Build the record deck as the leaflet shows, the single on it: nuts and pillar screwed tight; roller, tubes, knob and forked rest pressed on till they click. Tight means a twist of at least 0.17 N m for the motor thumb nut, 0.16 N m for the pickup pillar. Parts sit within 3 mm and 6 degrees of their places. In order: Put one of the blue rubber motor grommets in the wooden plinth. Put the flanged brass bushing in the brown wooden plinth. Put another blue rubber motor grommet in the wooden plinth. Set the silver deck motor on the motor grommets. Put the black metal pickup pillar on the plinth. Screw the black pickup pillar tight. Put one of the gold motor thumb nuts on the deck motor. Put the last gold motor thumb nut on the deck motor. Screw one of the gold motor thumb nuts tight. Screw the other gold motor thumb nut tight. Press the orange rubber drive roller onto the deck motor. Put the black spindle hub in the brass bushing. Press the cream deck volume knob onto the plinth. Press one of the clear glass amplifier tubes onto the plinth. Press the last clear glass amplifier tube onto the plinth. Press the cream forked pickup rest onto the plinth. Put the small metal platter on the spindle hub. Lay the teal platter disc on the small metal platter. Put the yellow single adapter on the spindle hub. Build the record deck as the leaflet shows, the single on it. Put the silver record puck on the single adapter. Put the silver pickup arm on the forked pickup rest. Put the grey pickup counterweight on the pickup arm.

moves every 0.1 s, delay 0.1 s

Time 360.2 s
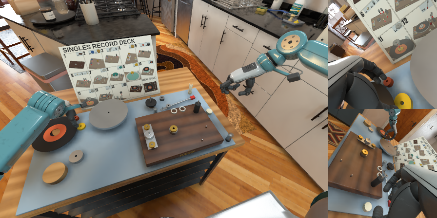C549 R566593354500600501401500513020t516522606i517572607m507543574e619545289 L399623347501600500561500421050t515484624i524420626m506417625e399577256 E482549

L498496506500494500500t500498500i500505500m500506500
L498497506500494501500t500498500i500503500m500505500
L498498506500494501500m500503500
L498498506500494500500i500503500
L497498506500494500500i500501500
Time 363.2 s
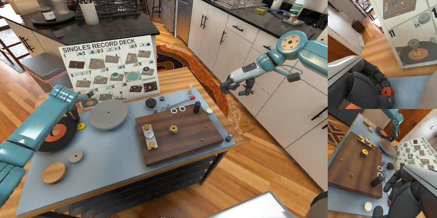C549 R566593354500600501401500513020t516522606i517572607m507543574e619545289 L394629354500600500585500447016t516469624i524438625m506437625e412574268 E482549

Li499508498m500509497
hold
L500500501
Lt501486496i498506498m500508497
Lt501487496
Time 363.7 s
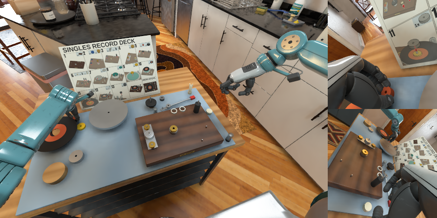C549 R566593354500600501401500513020t516522606i517572607m507543574e619545289 L394629355500600500585500447015t516468624i524439625m506438625e412574268 E482549

Lt501488496i499505498m500507497
Lt500489497
hold
L499500502t501480493i498508497m499510496
L498499504t503469487i497513495m499515493
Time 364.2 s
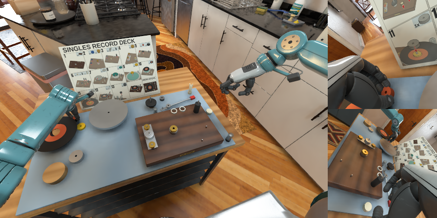C549 R566593354500600501401500513020t516522606i517572607m507543574e619545289 L394629355500600500585500447015t515469624i524439625m507438625e412573268 E482549

L498494504t504467485i497515494m499517492
L498487502t504467485i497516494
L499478500m499518492
L500470500t504467484i497517493m499518491e489491500
L506470498500501500500
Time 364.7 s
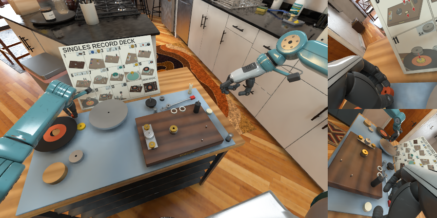C549 R566593354500600501401500513020t516522606i517572607m507543574e619545289 L394622356500600501585500447013t515467624i524439625m506438625e410570269 E482549

L516479494500504500500
L529488489499508500500
L540492486499511500500
L548494484499513500500
L550495482500514500500
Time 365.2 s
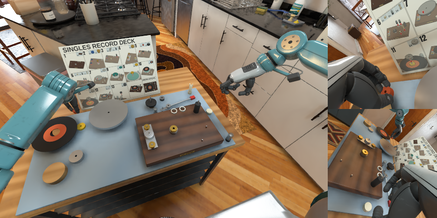C549 R566593354500600500401499513020t516522606i517572607m507543574e619545289 L408613351500600501577500436013t515466624i524439625m505438625e407575264 E482549

L550495482500514500500e501510493
L550495482499514500500e504507497
L550496483499514499500e507507499
L551496483499514499500e510507500
L550496483499513500500e512506502
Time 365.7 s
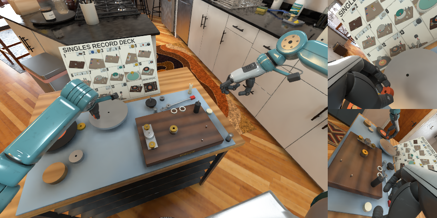C549 R566593354500600500401500513020t516522606i517572607m507543574e619545289 L435610342500600501558501419013t515466624i524439625m505438625e409580262 E482549

L550496483500513500500e513506503
L550496482500514500500
L550495482499514500500
L549495483499514500500
L548496483500513500500
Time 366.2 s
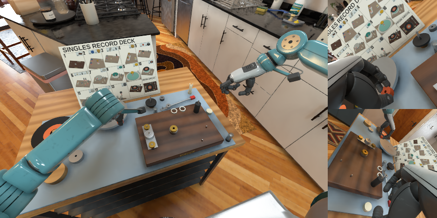C549 R566593354500600500401500513020t516522606i517572607m507543574e619545289 L462608332499600500536501407013t515466624i524439625m505438625e418582264 E482549

L545497484500512499500
L539497486499511499500
L531498489499509500500e513498506
L523499492500506500500
L514499496500504500500
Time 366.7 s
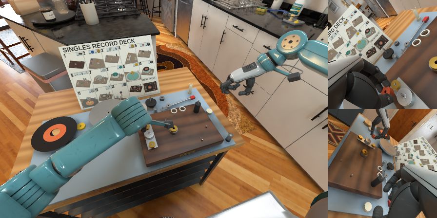C549 R566593354500600501401500513020t516522606i517572607m507543574e619545289 L482606325499600500516500401013t515466624i524439625m505438625e427583267 E482549

hold
hold
hold
hold
L500501499501500500500
L501503497502500500500m500519490
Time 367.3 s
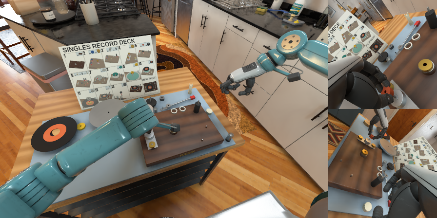C549 R566593354500600501401500513020t516522606i517572607m507543574e619545289 L485606324499600500514500401013t515466624i524439625m505438625e427583267 E482549

L501504497502500500500
L500504498502500500500
L500504499
L500504500
L500505500
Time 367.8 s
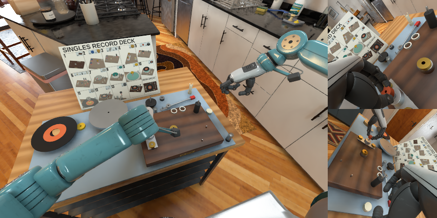C549 R566593354500600501401500513020t516522606i517572607m507543574e619545289 L485608323499600503514503401013t515467624i525439625m508438625e427584266 E482549

L500505500
hold
hold
hold
L500503500
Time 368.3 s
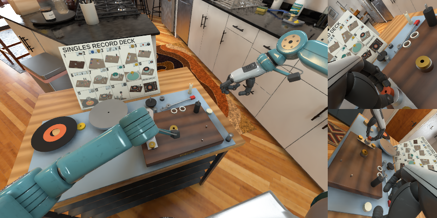C549 R566593354500600501401500513020t516522606i517572607m507543574e619545289 L485609323499600503514503401013t515467624i525439625m508438625e427585265 E482549

L500506500
L501507500i496516494m497520490
L501507500
L500508500
L499509500
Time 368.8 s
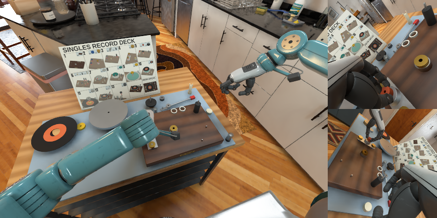C549 R566592354500600501401499513020t516522606i517572607m507543574e619545290 L485611324500600504514504401012t515466623i523439625m502440624e427586265 E482549

L499511500
L499512500
Lt504467484i498517493m503515493
L499509500
L499505500
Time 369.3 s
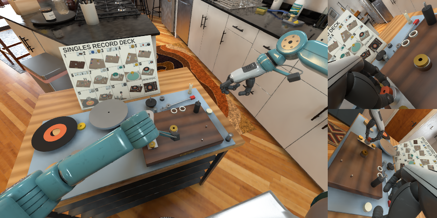C549 R567593354500600501401500513020t516522606i517572607m507543574e619545290 L485612324499600504514504401012t517466623i524439625m504440624e427586265 E482549

L500501500
L501498500
L501496500
L501495500
Lm500517491
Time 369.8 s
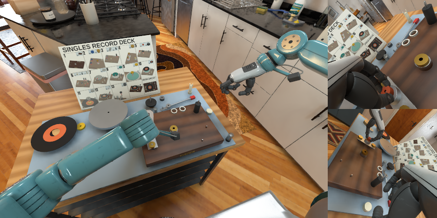C549 R567592354500600500401500513020t516522606i517572607m507543574e619545289 L485611323499600503514503401012t517466623i524439625m505439625e427585264 E482549

hold
L500496500
Lt502475489i497513495m502513493
L500498500t501491498i499505499m501504499
L500499500t500501500i500499500m500499500
Lt500501500i500499500m499499500
Lt500501499i500498499m500498499
Lt500501500i500498500m500498500
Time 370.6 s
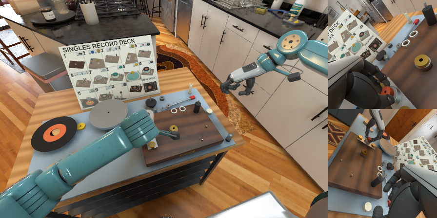C549 R567593354500600501401500513020t516522606i517572607m507543574e619545289 L485611323499600504514504401017t516469624i524437625m503438625e427586264 E482549

Lt500505500i500495500m500494500
Lt499506500i500495500m502494500
Lt499504500i500497500m502497500
Lm502499500
L499501499
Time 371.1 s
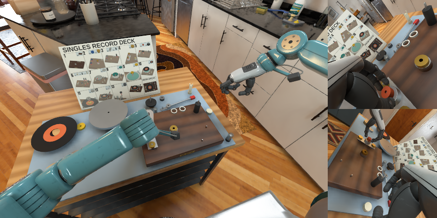C549 R566593354500600500401500513020t516522606i517572607m507543574e619545289 L485611323499600503514503401028t516474624i524432625m505432625e427586264 E482549

Lm501500500
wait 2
Rt501499501i500501502
Rt501495509i500508511m499501512
Rt503483516i501521517m498514534
Rt499472515i505528513m499537546
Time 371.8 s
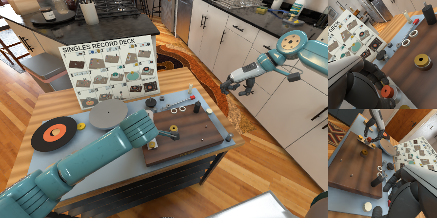C549 R566593354500600501401500513027t517519612i516578616m506543583e619545289 L485611323499600503514503401028t515475624i524431625m506432625e427586264 E482549

Rt500474507m501557535
Rt498483500i506508500m502548515
Rt498492499i503504499m501528502
Ri502503499
hold
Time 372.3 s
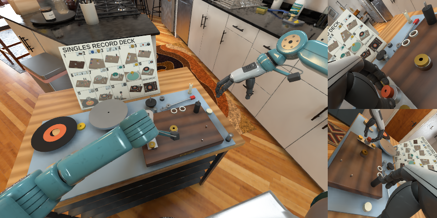C549 R566593354500600501401500513096t516488623i523604625m506605625e619545289 L485611323499600503514503401028t515475624i524431625m506432625e427586264 E482549

Rm500501500
hold
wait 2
R490501503500501500500t500510501i500491501m500495500 L498493499500501500500t500503500i500497500m500497500
R478503506500502500500t500515501i500485501m500489500 L495486497500503500500
R465505509500503500500t500515501i500486501m500488500e486508516 L486483491500508500500e479493499
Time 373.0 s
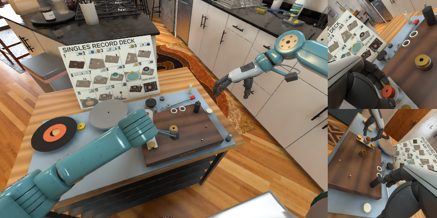C549 R562593355500600500401499514087t515497624i524596625m506601625e617547291 L484608322500600504512504401032t515477624i524429625m506430625e425585265 E482549

R456506511500504500500t500506500i500495500m500488500 L476484485499514500500
R450506512500504500500t500505500i500497500m500498500 L470485482499517500500
R447507513500504500500t500515500i500492500m500495500 L468487481499519500500
R447508514501505500500t500502500i500499500m500499500 L468489481499519500500
R447508514501505500500t500497500m500497500 L468490481499519500500
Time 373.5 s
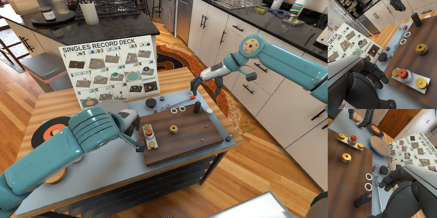C549 R536597362500600500402500522061t515512625i524585626m506590625e603554304 L469600313500600503481503402034t515478624i524429625m506429625e404581257 E482549

R447508514500505500500 L468491480498519500500
R447509514500505500500i500501500e462507521 L468491480498519500500
R447510513501505500500e461505519 L468492481499519500500
R447510513501505500500 L468492481499519500500
R448511513501505500500 L468492481499519500500
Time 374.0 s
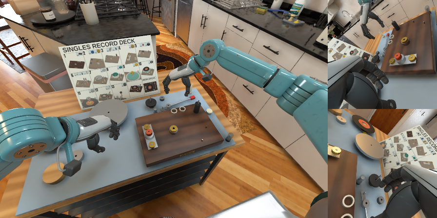C549 R510601369500600499405500530069t515505624i524589625m506589625e587558313 L454596303500600502451502413034t515478624i524429625m506429625e387575244 E482549

R449513513501504500500 L468493482499518500500
R454513512501504500500 L471494483499516501500
R462514510501504500500 L477495486499514501500
R473514508 L487497492499508500500
R483513505501502501500
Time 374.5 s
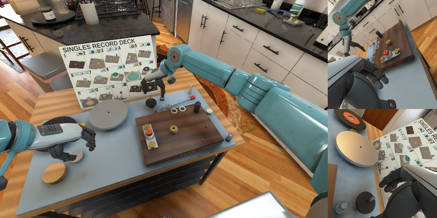C549 R485609375500600500407501537069t515505624i524589625m506589625e559560319 L439592294500600501427501432034t515478624i524429625m506429625e374563228 E482549

R492508503
hold
hold
R500500500
R500502500
R500508500499499500500
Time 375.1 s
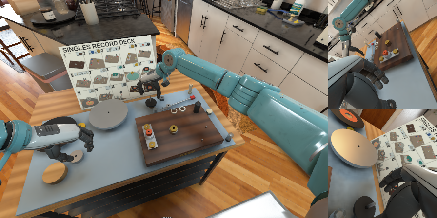C549 R483611376500600501408500538069t515505624i524589625m506589625e557561318 L439593294500600500427500432034t515478624i524429625m506429625e374563228 E482549

R500516500
R500524500
R500529500t500503500i500498500m500497500
R500524500t500508500i500492500m500492500
R500517500t500511500i500488500m500488500
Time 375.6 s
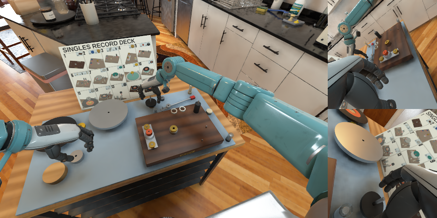C549 R482622376500600499407500537066t515507624i524587625m506587626e553566316 L439593294500600500427500431034t515478624i524429625m506429625e374563228 E482549

R500508500t500506500i500497500m500497500
Rt500499500i500499500m500499500
Rt500505499i500497499m500496499
Rt501516498i499490499m500490498
Rt501525495i499487498m500487496
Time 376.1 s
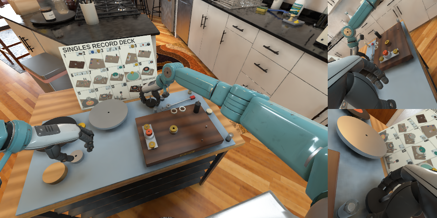C549 R482625376500600500407500537050t515514624i524579625m506579625e552566316 L439593294500600500427500432034t515478624i524429625m506429625e374563228 E482549

Rt502525495i499487498m500487497
R500499500t502526495i499486498m500486497
R500492500t502526495
R500484500
R501475500t502527494e510488506
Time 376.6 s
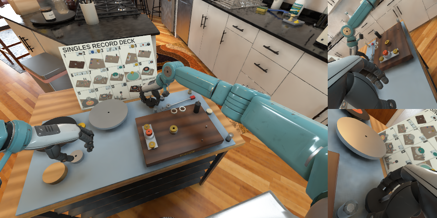C549 R482622376500600500407500537048t515514624i524577625m506578625e553565317 L439593294500600500427500432034t515478624i524429625m506429625e374563227 E482549

R503469497
R508470487
R513475477
R520481467
R524485459
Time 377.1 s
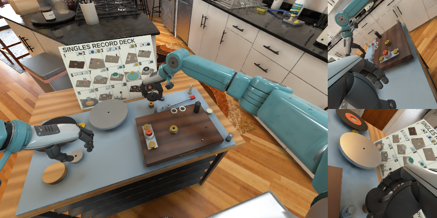C549 R488608366500600500407500538048t515515624i524577625m506578625e569561317 L439592294500600500427500432034t515478624i524429625m506429625e374563227 E482549

R526489455500500500500
R527493454
R527496455e541496484
R526499456e538494483
R523502461
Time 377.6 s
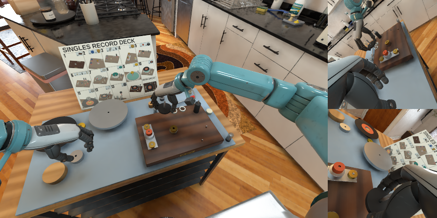C549 R502604343500600501407499538048t515515624i524577625m506578625e592560309 L439592294500600500427500432034t515478624i524429625m506429625e374563227 E482549

R519504467499500500500
R513507477
R509508485
R504505492
hold
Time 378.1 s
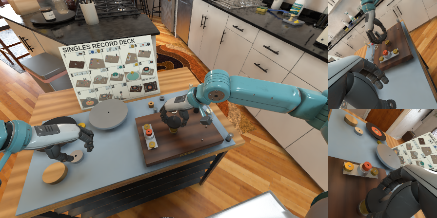C549 R509607331500600501407499538048t515515624i524577625m506578625e601560303 L439592294500600500427500431034t515478624i524429625m506429625e374563228 E482549

hold
hold
R500503501499500500500
R500506501
R500506500
R500505500
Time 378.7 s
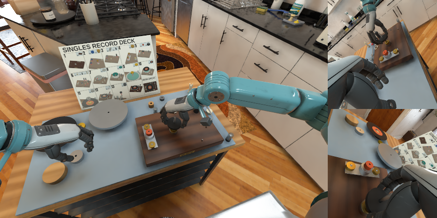C549 R509608331500600499407500538048t515515624i524577625m506578625e601561303 L439592294500600500427500432034t515478624i524429625m506429625e374563228 E482549

R500505500
R500505500
R500503500
hold
hold
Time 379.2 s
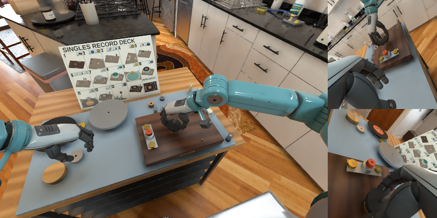C549 R509611331500600500407500538048t515515624i524577625m506578625e601562303 L439592294500600500427500432034t515478624i524429625m506429625e374563228 E482549

R500504500
R500509500
R500510500
R500509500t502520497i498490499m500490498
Rt500507500i499497500m500496500
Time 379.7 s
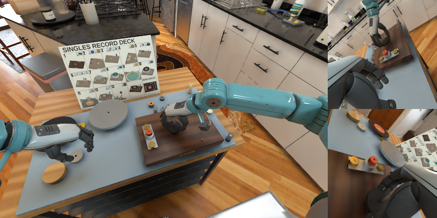C549 R509614331500600499407500538048t516515624i524578625m506578625e600563302 L439592294500600500427500432034t515478624i524429625m506429625e374563228 E482549

Rt500499500i500501500m500501500
R500500500t500499500m500501500
Rt500499500i500502500m500502500
Rt500498500i500502500m500502500
Rt500495500i500505500m500505500
Rt500496500i500504500
R500498500t500499500m500502500
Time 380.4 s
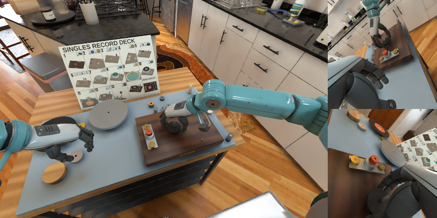C549 R509615331500600500407500538060t515509625i524583625m506584626e600563302 L439592294500600500427500432034t515478624i524429625m506429625e374563228 E482549

R500489500t500496500i500505500m500505500
R500479500t500503500i500497500m500497500
R501469500t500506500i500495500m500495500
R503463502500501500500t500511500i500490500
R510464507500503500500t500504500i500495500m500494500
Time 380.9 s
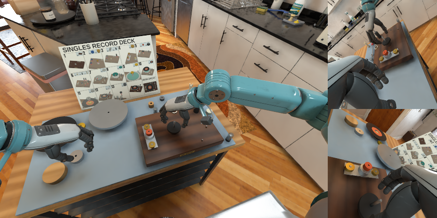C549 R509602332500600500408500538052t515513625i524580626m506581626e601559304 L439592294500600500427500432034t515478624i524429625m506429625e374563228 E482549

R518469514500506500500t500504500i500496500m500495500
R528477521500510500500t500501500m500498500
R536484527500512500500t500510498i499494499m500496498
R541491530500513500500t500501500i500499500m500498500
R543499531500514500500i500501500m500499500
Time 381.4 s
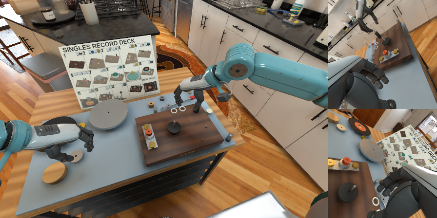C549 R525591343499600500416499554038t516521624i524573625m506575625e610550299 L439592294500600500427500432034t515478624i524429625m506429625e374563228 E482549

R542508531500514499500t500497501
R541515530500514499500e512492488
R539522528500513500500
R535529526501512500500
R530537522501510500500
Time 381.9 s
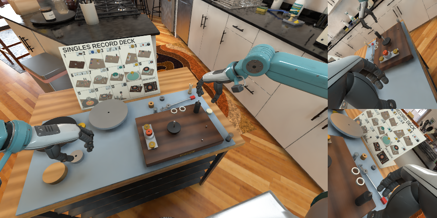C549 R546600359499600500432500573043t515518625i524576625m506575625e616548293 L439593294500600500427500432034t515478624i524429625m506429625e374563228 E482549

R524542517500508499500
R516541511500505499500
R509538507501503500500
R505531504
R502522501
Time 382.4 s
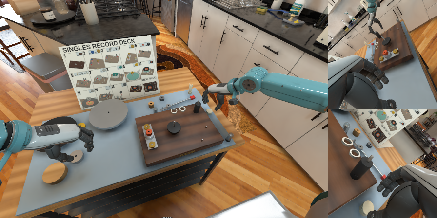C549 R554619365500600500439500579043t515518625i524576625m506575625e615553292 L439593294500600500427500431034t515478624i524429625m506429625e374563227 E482549

R500512500
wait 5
R500499500
hold
R500499500
hold
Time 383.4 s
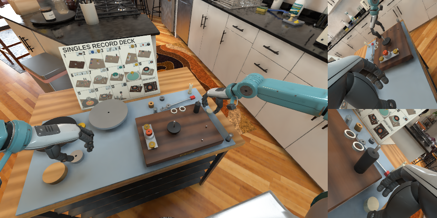C549 R554623365500600501439499579043t515518625i524576625m506575625e614555293 L439593294500600500427500432034t515478624i524429625m506429625e374564228 E482549

hold
R500503500
R500507500499500500500
R500510499
R500510500t500504500i500497500m500497500
R500509500t500510500i500492500m500492500
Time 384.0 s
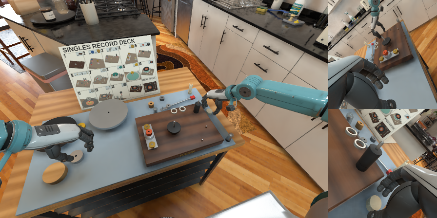C549 R554627365500600500439500579041t515519625i524575625m506575625e613557293 L439593294500600500427500432034t515478624i524429625m506429625e374563228 E482549

R500506500t500506499i500494500m500495500
R500503500t500511498i499496499m500496499
R500501500t500502500i500498500m500498500
Rt500502500i500496500m500496500
Rt500505499i500497500m500497499
